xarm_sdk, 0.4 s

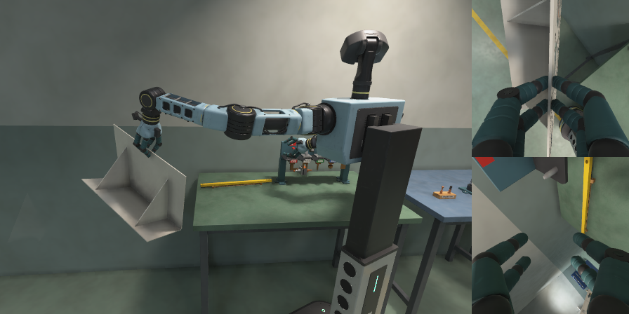R 499 -44 290, 86 33 -38, -49 40 -77, 58, tips 19 -37 131, 19 37 131, -19 37 131, -19 -37 131. L 370 753 408, 36 10 -93, 47 -88 8, 0, tips 19 8 130, 19 -5 130, -19 -6 130, -19 7 130. Base. Camera -600 897 697, 83 -46 -31, -47 -88 3
right.set_servo_cartesian([498.9, -44.4, 290.1, -116.5, 30.5, -83.4])
right.set_gripper_position(438)
right.move_thumb(18.6, -36.8, 131.1)
right.move_index(18.6, 37.0, 130.8)
right.move_middle(-18.6, 37.3, 131.3)
right.move_ring(-18.6, -36.6, 130.9)
left.set_servo_cartesian([370.0, 752.9, 408.1, 174.9, -21.5, 29.9])
left.set_gripper_position(0)
left.move_thumb(18.8, 7.6, 129.5)
left.move_index(18.6, -5.3, 130.1)
left.move_middle(-18.6, -5.8, 130.1)
left.move_ring(-18.6, 7.1, 130.1)
base.move(0.0, 0.0, 0.0)

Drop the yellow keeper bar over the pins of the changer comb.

right.set_servo_cartesian([498.2, -43.5, 290.5, -116.4, 30.5, -83.4])
right.move_thumb(18.6, -37.5, 130.9)
right.move_index(18.6, 37.3, 130.7)
right.move_middle(-18.6, 37.7, 131.3)
right.move_ring(-18.6, -36.8, 130.9)
left.set_servo_cartesian([369.4, 754.2, 408.7, 174.8, -21.8, 29.9])
left.move_thumb(19.1, -7.2, 121.8)
left.move_index(18.6, 22.8, 109.1)
left.move_middle(-18.6, 19.7, 114.6)
left.move_ring(-17.6, -22.9, 109.1)
base.move(78.2, 85.9, 7.2)
